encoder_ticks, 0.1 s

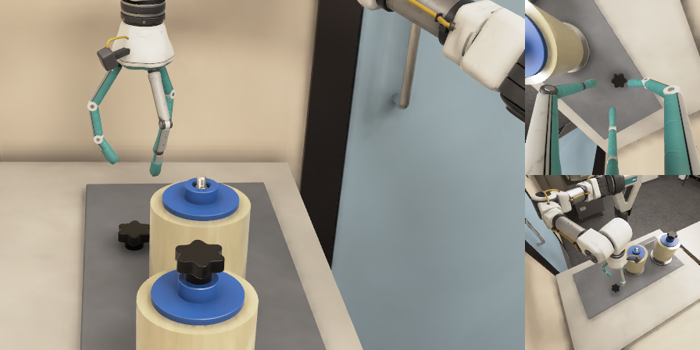R joints 121 59 -111 82 -77 93 -93, 573 -360 996, 0 0 -100, 41 -91 0, 68, tips 0 -40 199, 35 20 200, -35 20 200. Torso joints 289. Base. Camera 604 780 1524, -16 -89 -43, -99 15 7
3424,2718,782,2984,1168,3108,990,68,0,-40,199,35,20,200,-35,20,200,289,0,0,2048

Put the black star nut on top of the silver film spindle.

3361,2736,773,2973,1137,3041,928,68,0,-40,200,34,21,200,-35,21,200,289,0,0,2048
